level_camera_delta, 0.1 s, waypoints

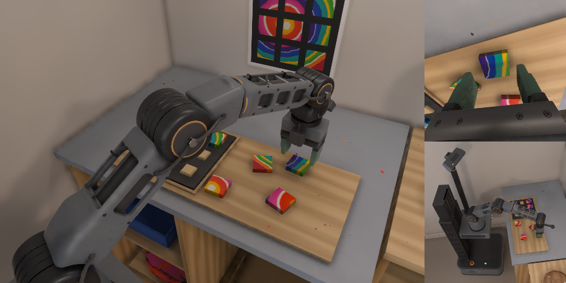R 194 570 619, 0 100 0, 81 0 -59, 66. Base. Camera 636, -3 65 76, 100 5 0

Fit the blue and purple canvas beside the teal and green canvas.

R501517501500499500500 B501500500
